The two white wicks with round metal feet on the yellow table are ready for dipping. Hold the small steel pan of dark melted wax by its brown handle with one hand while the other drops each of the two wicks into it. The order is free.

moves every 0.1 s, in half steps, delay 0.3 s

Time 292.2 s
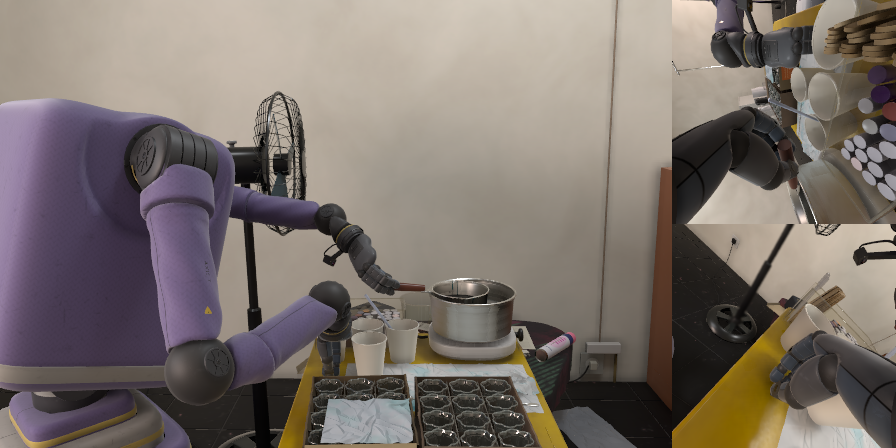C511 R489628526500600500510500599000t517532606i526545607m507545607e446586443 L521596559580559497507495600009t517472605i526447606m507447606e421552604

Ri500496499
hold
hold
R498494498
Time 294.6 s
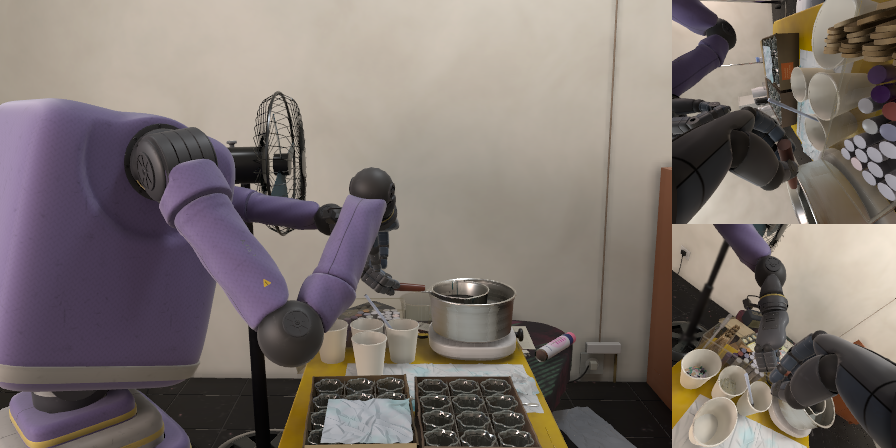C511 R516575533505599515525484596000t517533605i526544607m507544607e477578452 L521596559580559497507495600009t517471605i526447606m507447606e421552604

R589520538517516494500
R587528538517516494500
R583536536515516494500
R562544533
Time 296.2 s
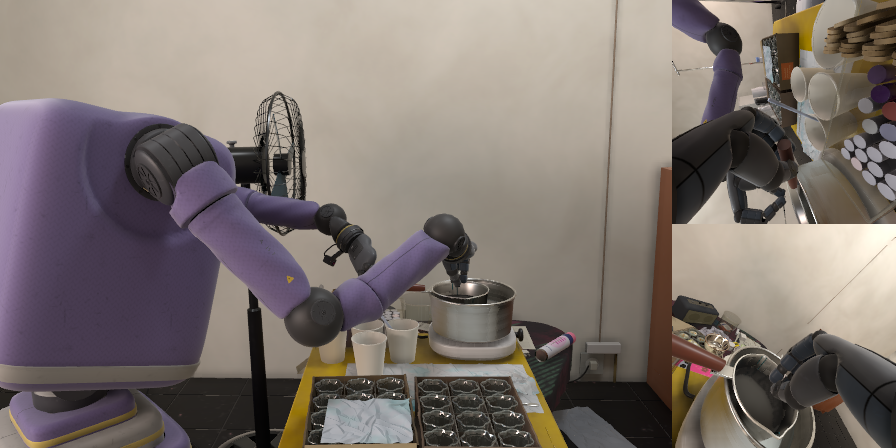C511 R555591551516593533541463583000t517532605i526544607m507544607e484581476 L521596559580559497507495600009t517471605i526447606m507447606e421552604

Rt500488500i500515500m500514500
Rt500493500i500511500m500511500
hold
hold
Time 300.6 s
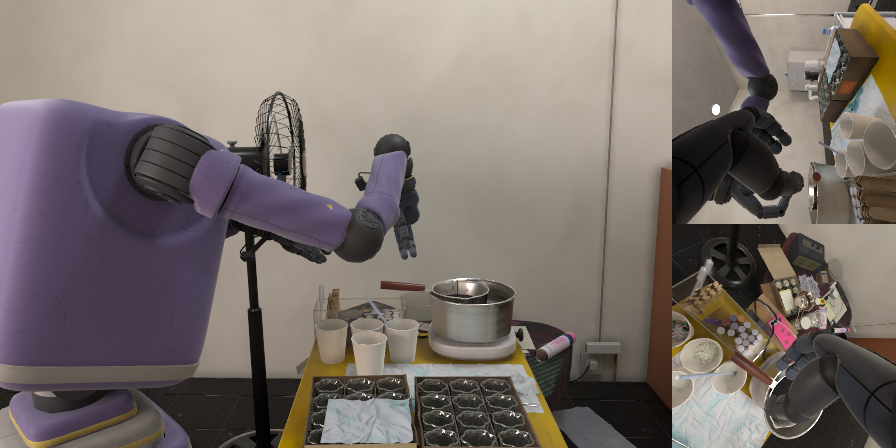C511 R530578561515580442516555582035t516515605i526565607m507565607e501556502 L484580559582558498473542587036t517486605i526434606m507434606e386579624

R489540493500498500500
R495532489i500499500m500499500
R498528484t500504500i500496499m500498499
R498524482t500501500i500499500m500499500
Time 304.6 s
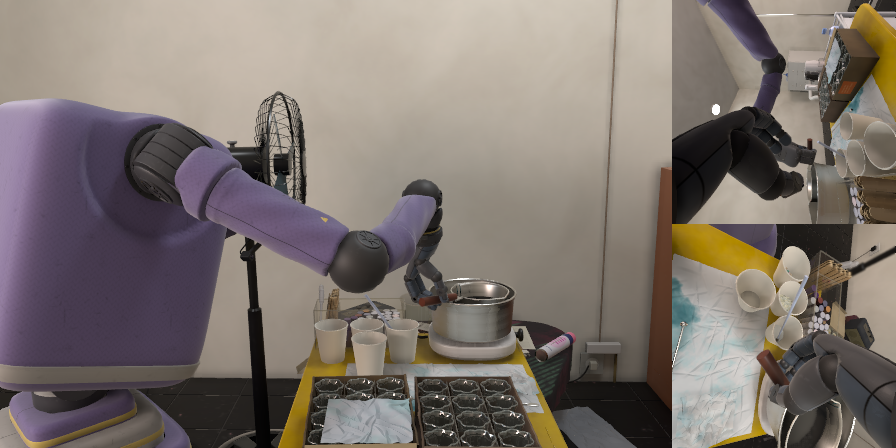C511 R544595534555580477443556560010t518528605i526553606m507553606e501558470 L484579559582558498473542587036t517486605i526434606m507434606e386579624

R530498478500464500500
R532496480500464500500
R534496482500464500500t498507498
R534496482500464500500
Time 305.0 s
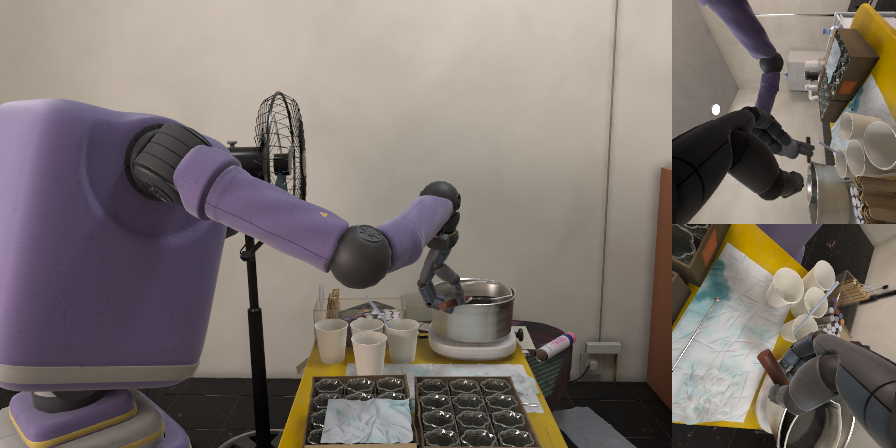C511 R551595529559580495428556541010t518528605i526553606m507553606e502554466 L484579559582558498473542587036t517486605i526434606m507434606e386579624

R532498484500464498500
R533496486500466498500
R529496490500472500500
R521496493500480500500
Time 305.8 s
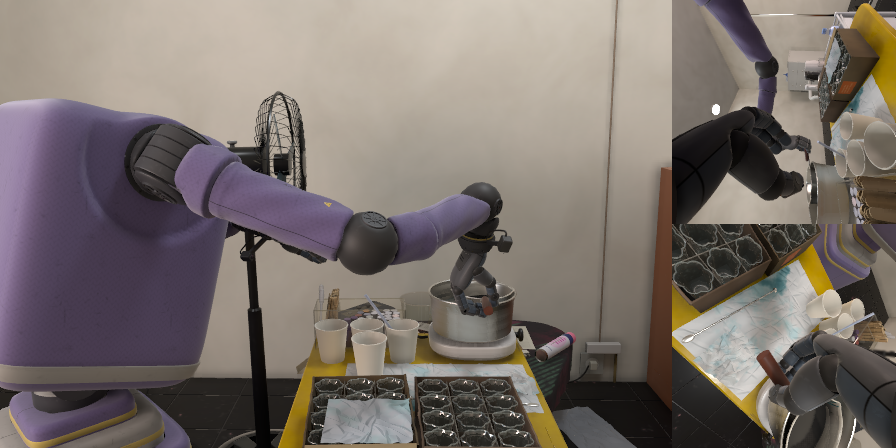C511 R564595524556580520417556507011t518527605i526553606m507553606e504550469 L484579559582558498473542587036t517486605i526434606m507434606e386579624

Rt499504499i500497499m500498499
Rt500501500i500499500m500499500
Rt500498500i500502500m500502500
Rt500498500i500503500m500503500
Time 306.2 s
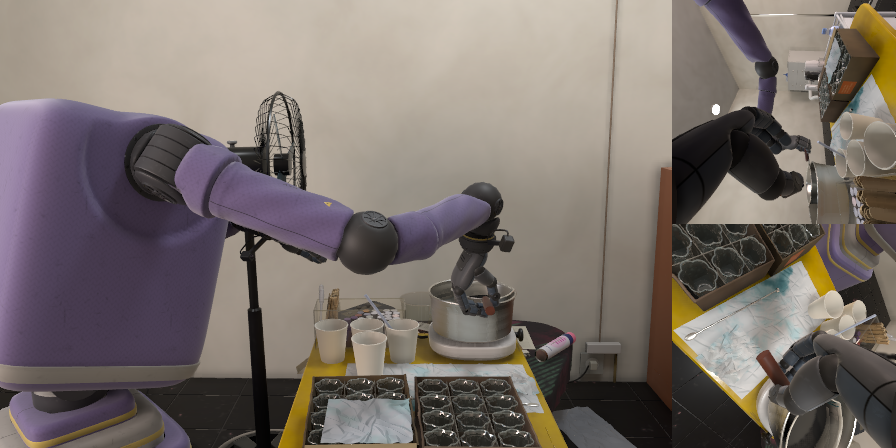C511 R564595524556580520418556506011t518527605i526553606m507553606e504550469 L484579559582558498473542587036t517486605i526434606m507434606e386579624

hold
hold
Rt500496500i500504500m500504500
Rt499496500
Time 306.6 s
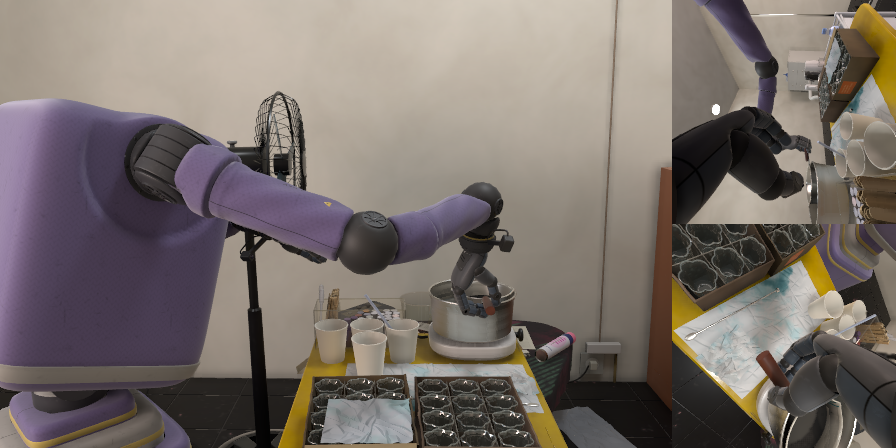C511 R564595524556580520418556506015t518525606i526556607m507556607e504550469 L484579559582558498473542587036t517486605i526434606m507434606e386579624

hold
hold
R494484497t500497500i500502500m500502500
R487462493
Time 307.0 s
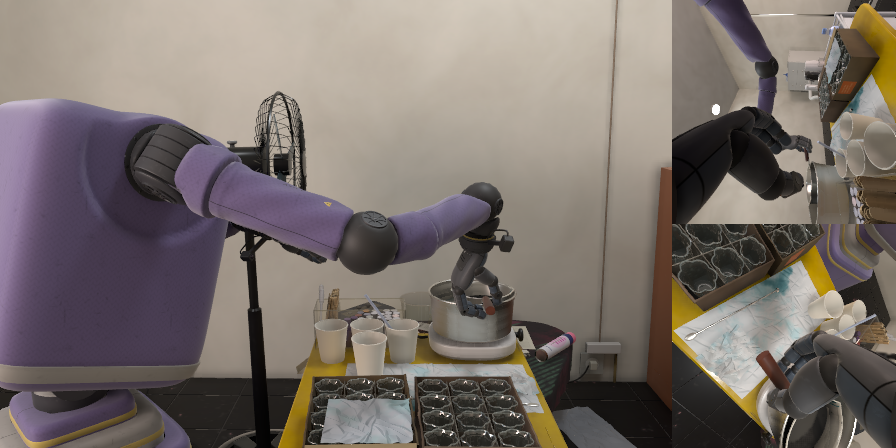C511 R564595524556580520418556507023t517521606i526560607m507560607e504550469 L484579559582558498473542587036t517486605i526434606m507434606e386579624

R477438491t500497500i500503500m500503500
R463420490
R447414494t500494500i500506500m500506500
R431422498
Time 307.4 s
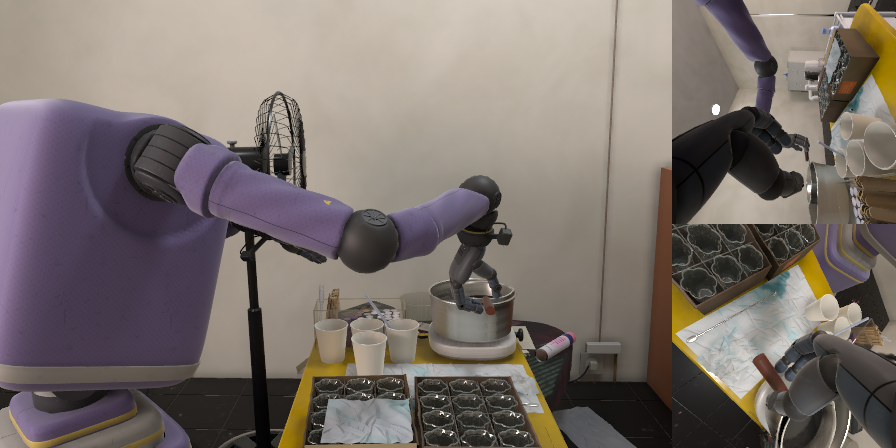C511 R562591523556580520418556507027t517519605i526561607m507561607e505549467 L484579559582558498473542587036t517486605i526434606m507434606e386579624

R430436502t500494500i500505500m500505500
R438452503500500502500i500503500m500503500
R450464504t500496500i500503500m500503500
R462474503
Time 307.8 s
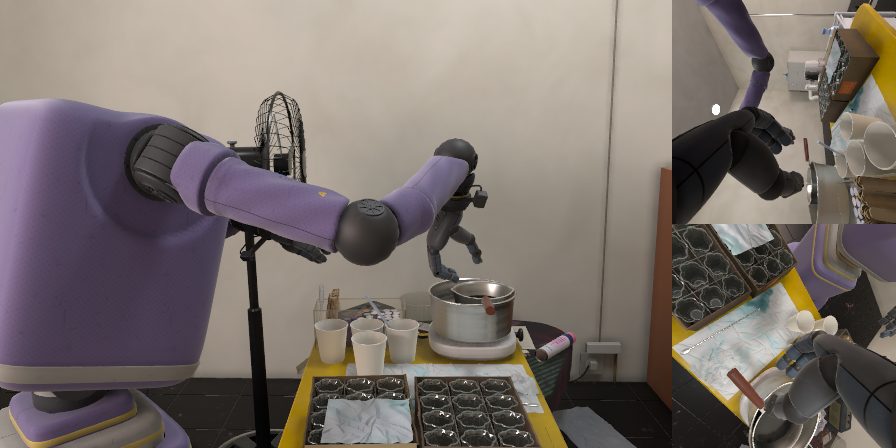C511 R549573522557580520418557506039t517513606i526568607m507568607e504544458 L484579559582558498473542587036t517486605i526434606m507434606e386579624

R468478502t500497500i500503500m500503500
R468478502
R474482501
hold
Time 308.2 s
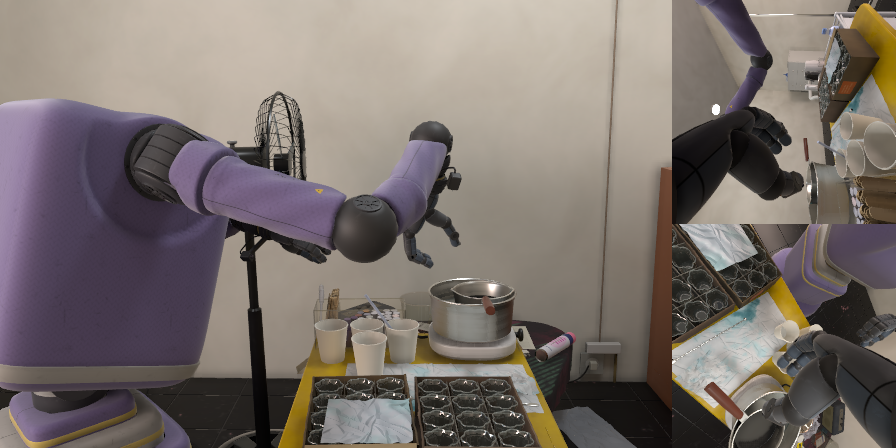C511 R541567523556580520417556507045t517510606i526570607m507570607e503542456 L484579559582558498473542587036t517486605i526434606m507434606e386579624

R496494500
R498496500
hold
hold
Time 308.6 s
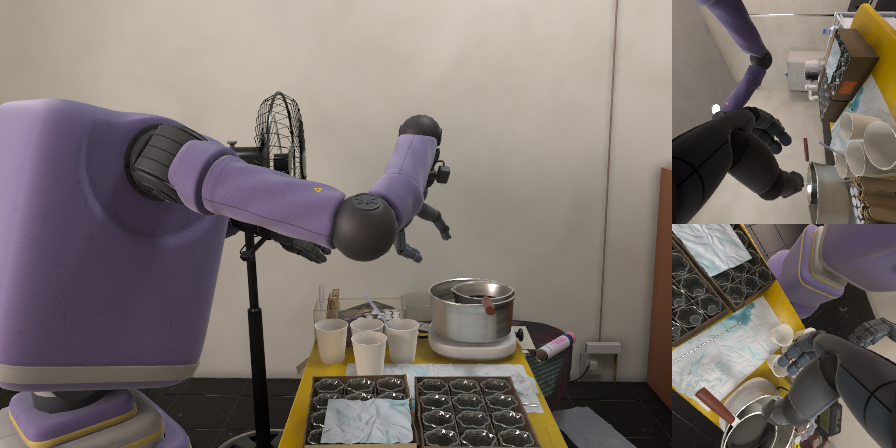C511 R537565523556580520417556507048t517508606i526572607m507572607e503542455 L484579559582558498473542587036t517486605i526434606m507434606e386579624

hold
hold
hold
hold
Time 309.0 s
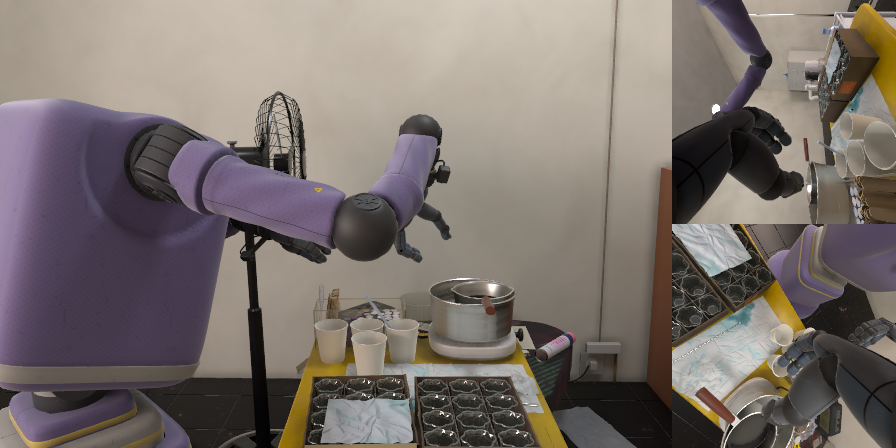C511 R537565523556580521417556507048t517508606i526572607m507572607e503542456 L484579559582558498473542587036t517486605i526434606m507434606e386579624

hold
hold
hold
hold
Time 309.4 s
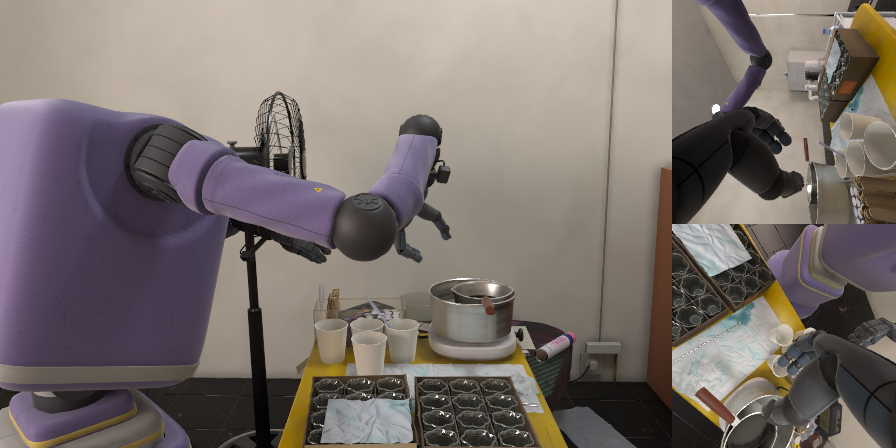C511 R537565523556580521417556507048t517508606i526572607m507572607e503542456 L484579559582558498473542587036t517486605i526434606m507434606e386579624

hold
hold
hold
hold
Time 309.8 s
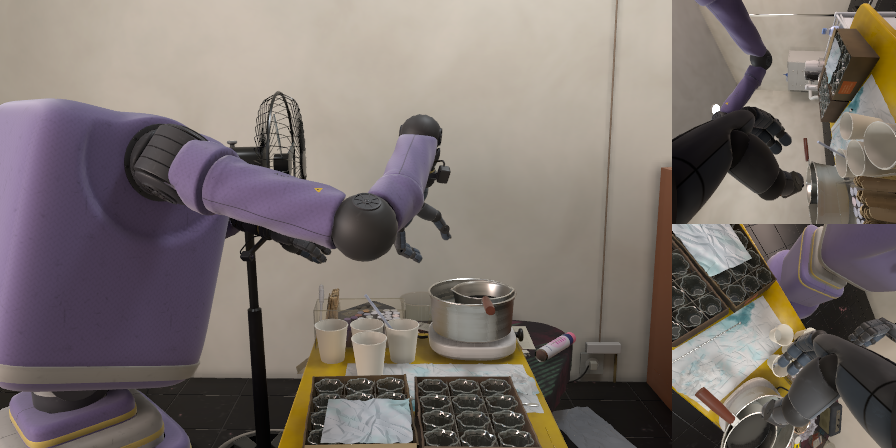C511 R537565523556580521417556507048t517508606i526572607m507572607e503542456 L484579559582558498473542587036t517486605i526434606m507434606e386579624

hold
hold
hold
hold
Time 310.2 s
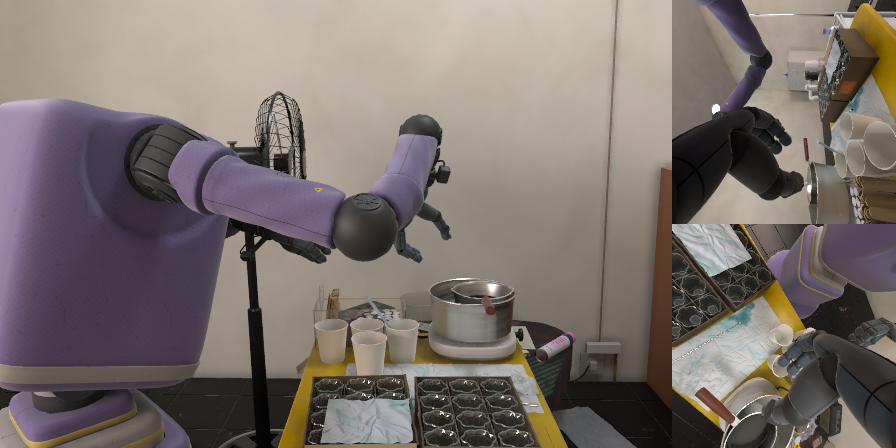C511 R537565523556580521417556507048t517508606i526572607m507572607e503542456 L484579559582558498473542587036t517486605i526434606m507434606e386579624

done
